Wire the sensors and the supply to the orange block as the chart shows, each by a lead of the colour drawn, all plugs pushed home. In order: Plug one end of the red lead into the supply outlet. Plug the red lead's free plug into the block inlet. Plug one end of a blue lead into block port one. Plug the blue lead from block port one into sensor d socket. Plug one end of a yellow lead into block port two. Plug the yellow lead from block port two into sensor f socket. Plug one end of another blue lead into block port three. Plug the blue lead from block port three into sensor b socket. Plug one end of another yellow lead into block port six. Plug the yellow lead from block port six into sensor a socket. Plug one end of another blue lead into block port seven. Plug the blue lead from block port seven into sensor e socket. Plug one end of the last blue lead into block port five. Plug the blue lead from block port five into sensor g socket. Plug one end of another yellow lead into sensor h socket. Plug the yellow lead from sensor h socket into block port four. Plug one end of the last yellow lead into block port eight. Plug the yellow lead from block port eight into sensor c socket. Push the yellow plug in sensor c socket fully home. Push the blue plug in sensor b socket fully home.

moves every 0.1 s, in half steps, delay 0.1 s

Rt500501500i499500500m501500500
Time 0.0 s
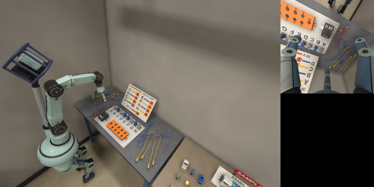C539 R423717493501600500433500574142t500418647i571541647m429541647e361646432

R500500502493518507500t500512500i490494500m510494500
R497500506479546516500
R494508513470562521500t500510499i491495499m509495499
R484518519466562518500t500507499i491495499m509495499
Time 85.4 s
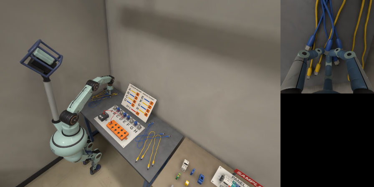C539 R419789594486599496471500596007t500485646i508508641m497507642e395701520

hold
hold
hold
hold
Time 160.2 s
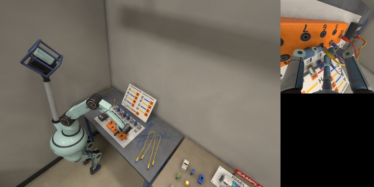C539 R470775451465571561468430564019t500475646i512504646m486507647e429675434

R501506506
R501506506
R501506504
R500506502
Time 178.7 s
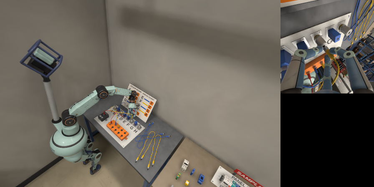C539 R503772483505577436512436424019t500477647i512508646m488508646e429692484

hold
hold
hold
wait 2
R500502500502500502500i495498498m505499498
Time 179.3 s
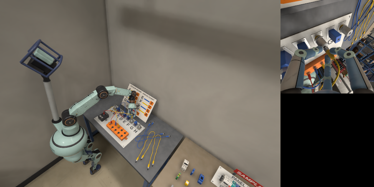C539 R503772483505577436512436424020t500477647i512509647m488508646e429692484

R500496500508500501500i499500500m501500500
R501494496522500502500t500498500i502501500m498501500
R499494494538500503500t500497500i503502500m497502500
R500494490552500504500t500499500
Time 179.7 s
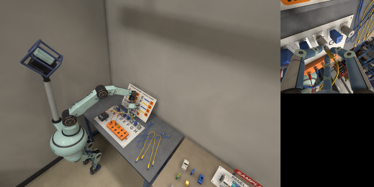C539 R503772483504586449513449415024t500475647i514510647m485509646e428686480

R500494488560500505500t500501500
R503494484562502505500i504502500m496502500
R503494482557502502500i504501500
R503496486540500501500m496502500
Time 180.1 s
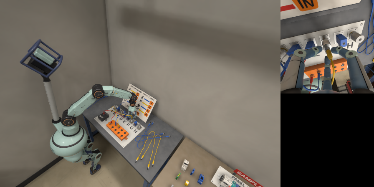C539 R503771481500599489514489401028t500476647i518512647m482511646e425676467

R502498490522500500500i502500500m497501500
R501500496510500500500
R500500498504500501500m498501501
hold
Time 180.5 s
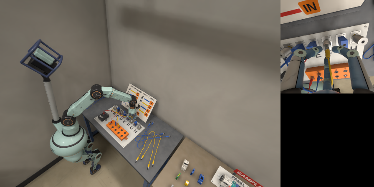C539 R503771480500600500514500401031t500476647i520512647m480512646e425674464

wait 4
Rm501500500
Rm501500499
Rt500505500i496497500m505497500
R498502500m505497500
R496502497t500505500i495497500
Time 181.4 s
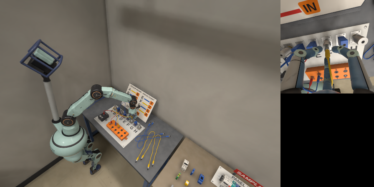C539 R503771480500600500514500401027t500479647i518511647m481511647e425674464

R496502497t500505500i495497500m505497500
Rt500505500i495497500m505497500
R500502500t500505500i495497500m505497500
Rt500505500i499499500m506497500
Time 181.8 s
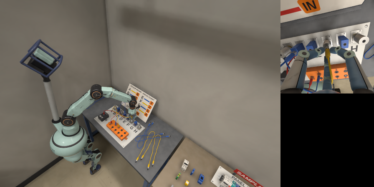C539 R503771480500600500514500401014t500485647i513508647m487507647e425674463

R500502500t500505500i500500499m506497499
R500504502498500502500t500502499i497498499m503499499
R503506505489500504500t500514492i480488488m518490488
R505510507482500507500t500526483i466480474m531482473
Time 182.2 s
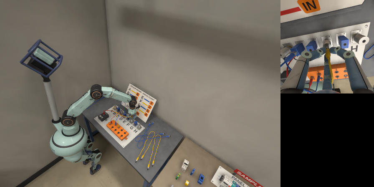C539 R503772480500600499514499401011t500488647i513508647m490506648e425674464

R505514507487500506500t500533475i459476460m539477460
R503518505t500532477i460477461m538478462
R498520500
R496524497500500502500
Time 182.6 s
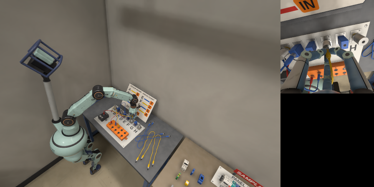C539 R504773481497600491514491401006t500490645i511508647m491505646e427678466

R498524500
R500522502
R500518500
hold
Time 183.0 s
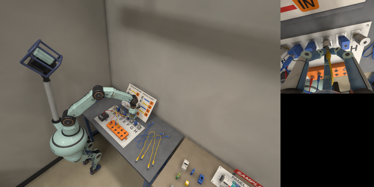C539 R503774481497600491514491401006t500490645i511508646m491506646e428678467

R500516498
R500514500
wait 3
R500508498t500527481i464478467m535480468
R500504498t500513491i479486484m520488485
R500500500t500495499i500498497m499501497
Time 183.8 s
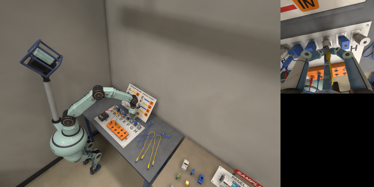C539 R503774481497599491514491401007t500490645i511507646m490505646e428678467

R500498500t500489501i508503500m491506500
R500496500t500489502i509504501m490507501
R500490500i508504501m491506502
R500472500t500497500i503502500m493504501
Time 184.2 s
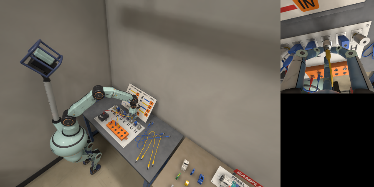C539 R503773481496599491514491401025t500479647i518510646m483510646e428678466

R500450500t500501500
R500422502t500501500i499500500
R499398506498496500500m499501500
R495396517492482501500m501500501
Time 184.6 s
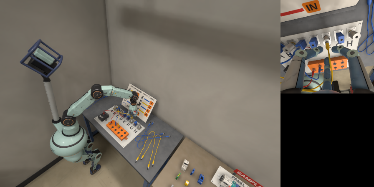C539 R503756481497599490515491402030t500478647i519511646m478513647e424673466

R492410531485464503500m503499500
R488444544477442504500m503498500
R482472554473426505500m503498499
R473488560470420507500
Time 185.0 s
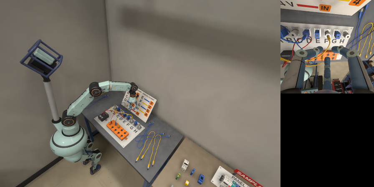C539 R500742490502597475553477418028t500478647i519511646m480511647e420672472

R466496563468422506500
R459500566470422507500
R455502569470422507500
R449504568470424507500
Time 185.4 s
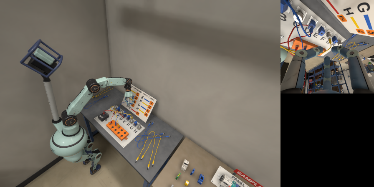C539 R492742504518589458589467469027t500478647i519511646m481511646e411670481

R442504569470428509500
R438502570470428511500
R436504570470428511500
R433504567470428509500
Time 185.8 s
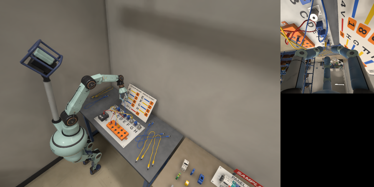C539 R479742519538580454592473529027t500478647i519511646m481511646e400666486

R430506568470430509500
R429504566470432509500
R429504564468432508500
R425504563466430508500
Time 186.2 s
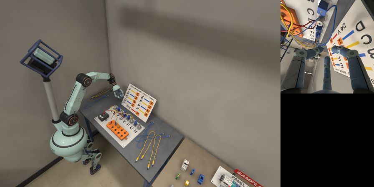C539 R464743534557572461564492577027t500478647i519511646m481511646e389662489

R426504561466430506500
R426506561466430506500
R424506561467430504500
R424508557465430502500
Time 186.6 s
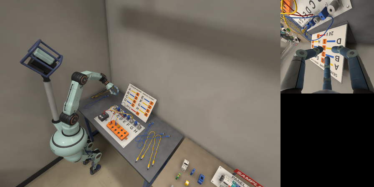C539 R450743546570567475522514597027t500478647i519511646m481511646e383660490

R425508553463430501500
R427512552463430501500
R428516548464430499500
R429520544462428495500
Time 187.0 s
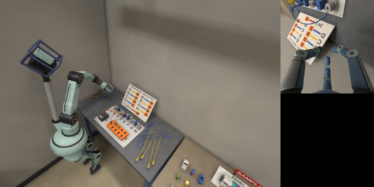C539 R431746560578562500465544583027t500478647i519511646m481511646e374658489

R429524542463428493500
R435532535463428493500
R437538531463426491500
R442544526463426489500
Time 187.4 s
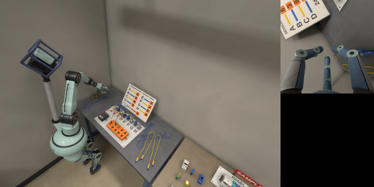C539 R416753569576560526435566537027t500478647i519511646m481511646e370657488

R448550519464426487500
R450554515466426486500
R457556512468426484500
R464558508469426482500
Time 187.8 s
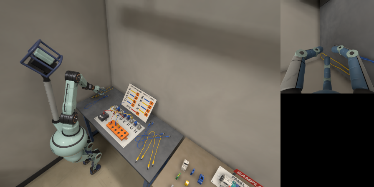C539 R405764574562562548439577480027t500478647i519511646m481511646e369657489

R473558505473432483500
R481556505482456488500
R489554506492480497500
R497542508
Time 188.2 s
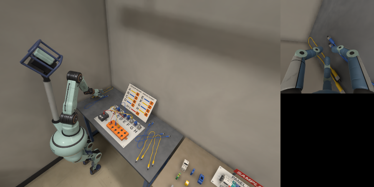C539 R399777575549564559459577451027t500478647i519511646m481511646e371661495

R503528505
R504514501
hold
hold
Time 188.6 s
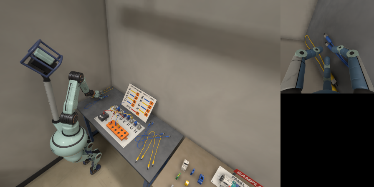C539 R400781576549564559458576451027t500478647i519511646m481511646e372664498

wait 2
R514512515
R523526529
R518530524
R508526512
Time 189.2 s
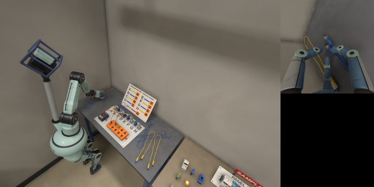C539 R403784580549564559458576451027t500478647i519511646m481511646e374668503

R503522505
R503520505
R504516503
R502512502
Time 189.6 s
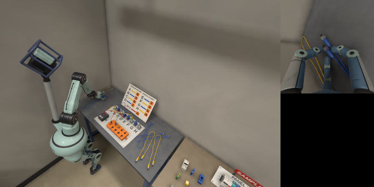C539 R404789581549564559458576451027t500478647i519511646m481511646e374670505

hold
R502508502i501504502
Rm500504502
Ri501506502m499505502
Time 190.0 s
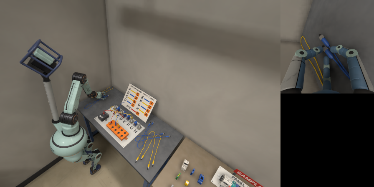C539 R404790581549564559458577451024t500478647i518507645m482508645e374671506

Ri502507503
Rt500499500i490497501m510497501
Ri484494495m516494495
Ri486495495
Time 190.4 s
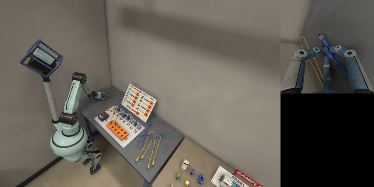C539 R404790581549564559458577451017t500478647i513504646m487504647e374671506

Ri491500497m510500496
Ri491502497m510502496
hold
Rm510501496
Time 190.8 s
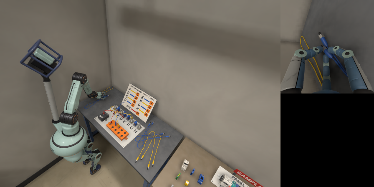C539 R404790581549564559458577451016t500478647i513503646m487504646e374671507

Ri491502497
hold
Ri491503497m510500496
hold
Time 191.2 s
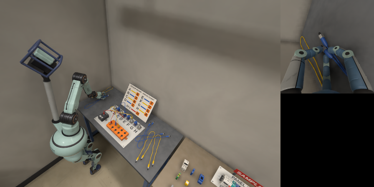C539 R404790581549564559458577451016t500478647i513503646m487504646e374671506

hold
R500496500
R500488500
R498480500
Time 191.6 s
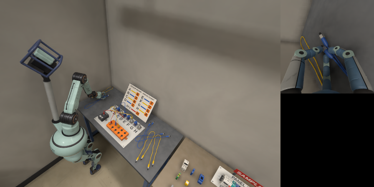C539 R404789581549564559458577451017t500478647i513506646m488504646e374671506

R498474500
R500470500
R500468500
R500468500
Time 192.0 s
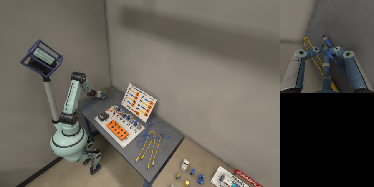C539 R404783581549564559458577451017t500478647i513507647m488504646e374666501

R500474500
R500486500
hold
hold
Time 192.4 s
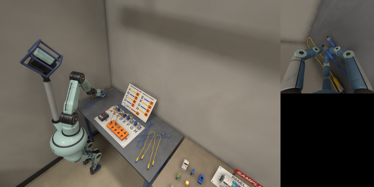C539 R404779581549564559458577451017t500478647i513507647m488504646e373664499

hold
R502490498
R502478498
R507464495498502500500
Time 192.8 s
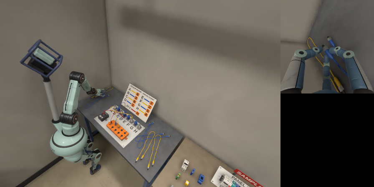C539 R404778581549564559458577451017t500478647i513507647m488504646e373664498

R514456492498508500500
R520452491494522501500
R522452492490534500500
R525450488487544502500
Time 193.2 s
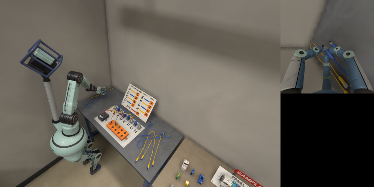C539 R409767579557567548451575455017t500478647i513507647m488504646e372659491

R530446481485550505500
R537442474482552509500
R543442467482556511500
R546448458481558513500
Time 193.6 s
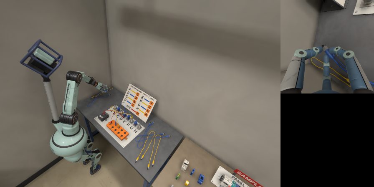C539 R417754572565574516432566469017t500478647i513507647m488504646e372659491

R550454450483558515500
R553462443485558516500
R557470433487560518500
R558478427490558521500
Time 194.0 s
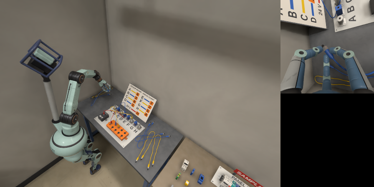C539 R428746559554582481416554497017t500478647i513507647m488504646e377661492

R561484422492558523500
R560488418496556524500
R559492413498554522500
R557496413502552521500
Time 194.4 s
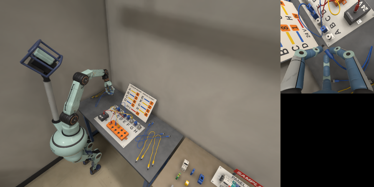C539 R440744540526588461414539531017t500478647i513507647m488504646e387662490

R557498411506550521500
R555498411508548522500
R553498410510548520500
R551498410513546517500
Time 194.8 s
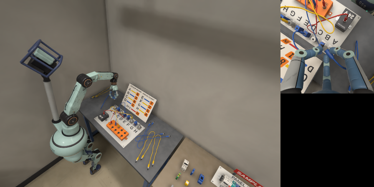C539 R450743523500592462424525560017t500478647i513507647m488504646e395662484

R548498407517546515500
R545500409520546514500
R545502409520546512500
R543504408523544510500
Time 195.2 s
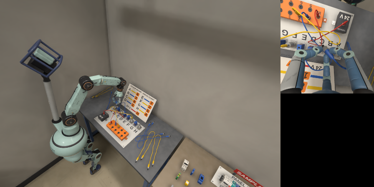C539 R462744501476595482452504588017t500478647i513507647m488504646e404660471

R540504408525544507500
R538506407526546503500
R533508409527546499500
R531512412527546495500
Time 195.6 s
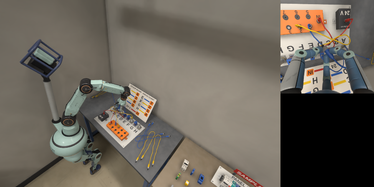C539 R470745481471595512485484598017t500478647i513507647m488504646e407658459

R527516411528548491500
R522524415529550487500
R517528420530550483500
R512532425526550478500
